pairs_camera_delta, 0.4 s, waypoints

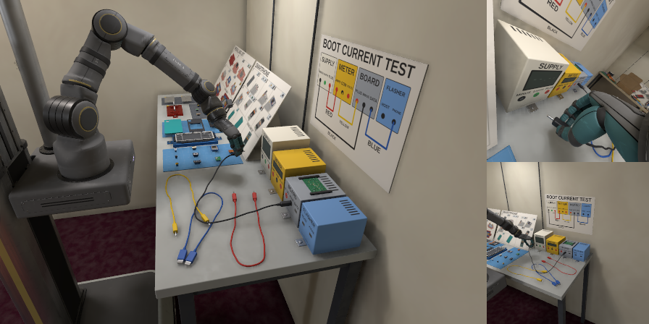R -21 -35 997, 20 84 51, 54 34 -77, 8, tips 14 30 103, 18 50 104, 3 51 105. Base. Camera 541, 2 -87 -49

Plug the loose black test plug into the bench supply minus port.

position x=+23 y=+10 z=+23 rotation rx=+13.7 ry=+7.2 rz=+6.3 grip=-8 thumb thumb_x=+1 thumb_y=+11 thumb_z=-4 index index_x=+0 index_y=-8 index_z=-3 middle middle_x=+0 middle_y=-3 middle_z=-2
